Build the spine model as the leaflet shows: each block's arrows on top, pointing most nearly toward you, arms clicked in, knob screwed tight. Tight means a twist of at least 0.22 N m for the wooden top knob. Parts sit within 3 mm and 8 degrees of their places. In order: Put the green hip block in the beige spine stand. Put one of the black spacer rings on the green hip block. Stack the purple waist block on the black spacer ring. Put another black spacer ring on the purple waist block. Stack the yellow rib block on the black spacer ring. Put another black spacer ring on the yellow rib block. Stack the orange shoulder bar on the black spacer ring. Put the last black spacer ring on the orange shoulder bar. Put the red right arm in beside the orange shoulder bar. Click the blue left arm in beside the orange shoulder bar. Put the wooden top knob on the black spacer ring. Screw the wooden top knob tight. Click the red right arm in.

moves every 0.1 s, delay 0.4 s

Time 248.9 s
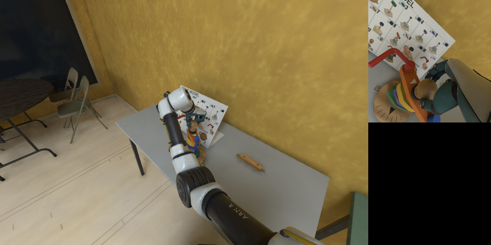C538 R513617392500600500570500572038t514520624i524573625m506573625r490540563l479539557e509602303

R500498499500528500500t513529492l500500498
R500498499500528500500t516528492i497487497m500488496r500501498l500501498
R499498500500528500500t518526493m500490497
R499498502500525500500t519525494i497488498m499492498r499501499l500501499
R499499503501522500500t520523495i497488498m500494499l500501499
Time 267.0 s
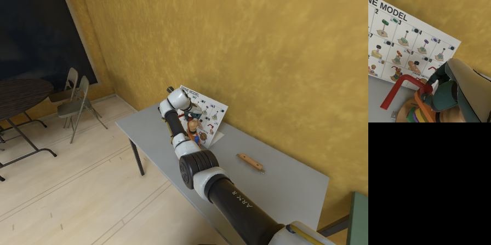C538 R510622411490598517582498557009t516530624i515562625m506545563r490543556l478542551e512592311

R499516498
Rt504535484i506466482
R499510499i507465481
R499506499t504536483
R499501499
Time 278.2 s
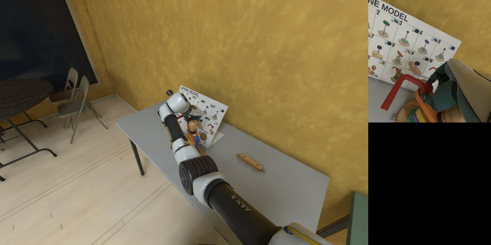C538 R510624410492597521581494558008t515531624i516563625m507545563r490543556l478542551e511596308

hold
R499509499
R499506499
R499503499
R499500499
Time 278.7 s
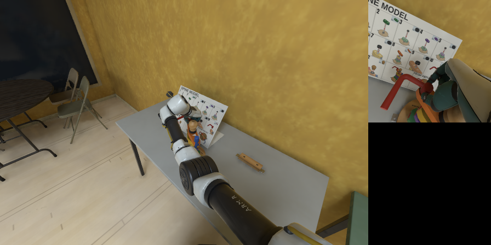C538 R510625411492597522581493558008t516531624i516563625m507545563r490543556l478542551e512596309

hold
hold
R499499498
R499498498
R499497498
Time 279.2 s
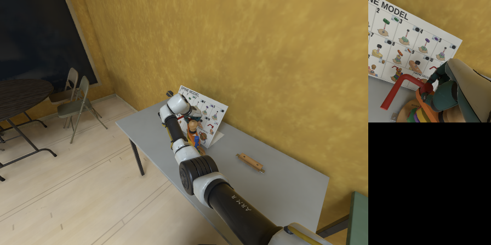C538 R510625410492598521581494558008t516531624i516563625m507545563r490543556l478542551e511596309

R499496498
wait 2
R499497498
R499499499t503528489i505473488
Rt501510497i501490497
Rt501499500i501501500
Rt501497500i501503500
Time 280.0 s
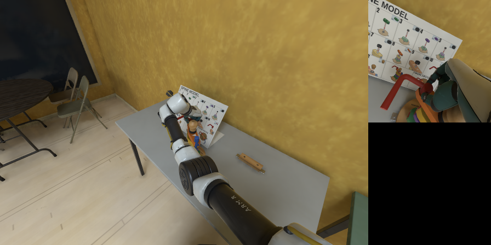C539 R510625410492598520581494558008t516531624i516563625m507545563r490543556l478542551e511596308

Rt501495500i501504500
Rt500489500i500510500m500499505r500498504l501498503
Rt499492500i499508500m500498507r500499504l500499503
Ri499504500m500499507r500498506l500498505
Rm500500506r500500504l500499503
Rr500500504l500500503
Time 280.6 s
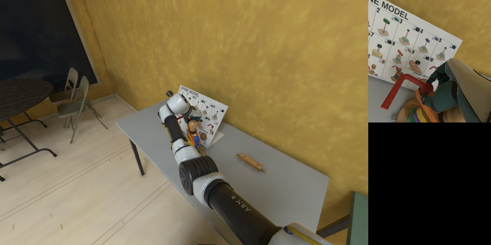C538 R510625410492598520581494558013t516528624i516567625m507545563r490543556l478542551e511596308

Rm499501503r500500502l501500502
Rr500500502
Rm500500501r500500502l501500501
Rl500500501
R499491498t500499500i500501500r500499501
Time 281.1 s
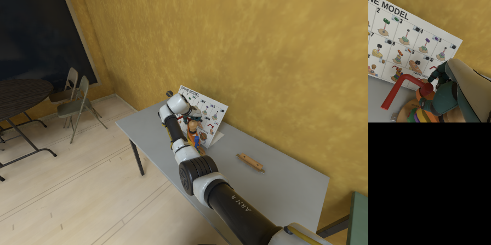C538 R510625410492598520581494558024t515520624i515574625m507543573r490541563l478540557e511596308

R499480498
R499466496t500488500i500513500
R499457491501499502500t500480500i500520500
R499452484501499503500
R499453477500500503500t500491500
R499457474500500503500
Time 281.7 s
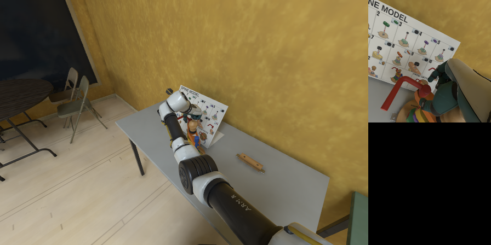C538 R510621410492598521581494558026t515518624i515575625m506543574r490540566l478539559e511595308

R499464474500500503500
R499472477499500502500
R499479483499500502500
R499486489
R499493494
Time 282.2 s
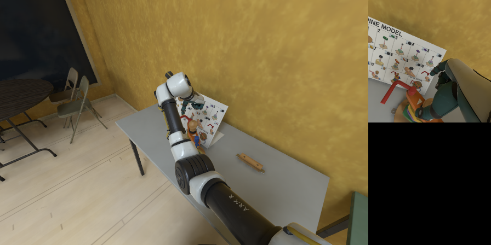C538 R510599401487597522581498559054t515499624i515594625m506543574r490540566l478539559e508594308

hold
hold
hold
hold
hold
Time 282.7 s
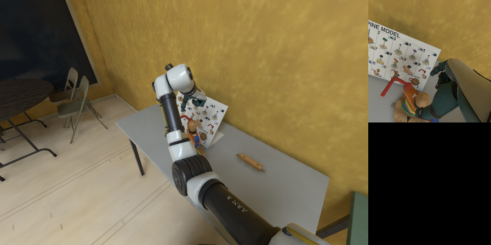C538 R510591395484596521581500559055t515499624i515594625m506543574r490540566l478539559e506594307

hold
hold
hold
hold
hold
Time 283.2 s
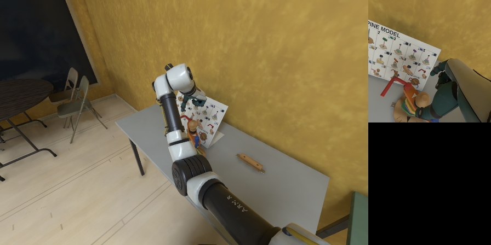C538 R510591395485597521581500559055t515499624i515594625m506543574r490540566l478539559e506594307

hold
hold
hold
hold
hold
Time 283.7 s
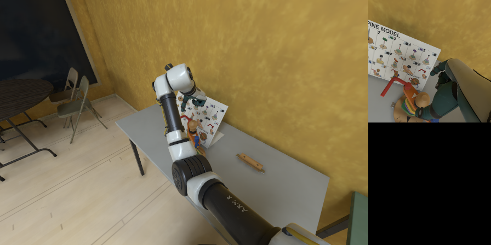C538 R510591395485597521581500559055t515499624i515594625m506543574r490540566l478539559e506594307

done
